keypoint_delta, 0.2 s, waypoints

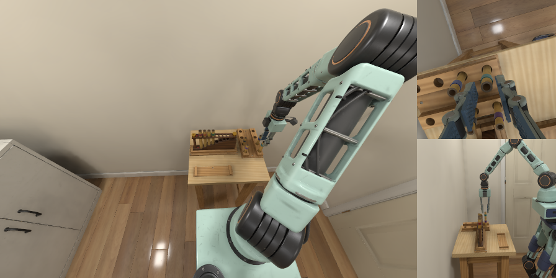R 319 622 484, 1 100 1, 4 1 -100, 31. Base. Camera 761, 0 78 62, 100 0 0

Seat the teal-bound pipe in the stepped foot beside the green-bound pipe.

R500509499500500500500500500 B500500500
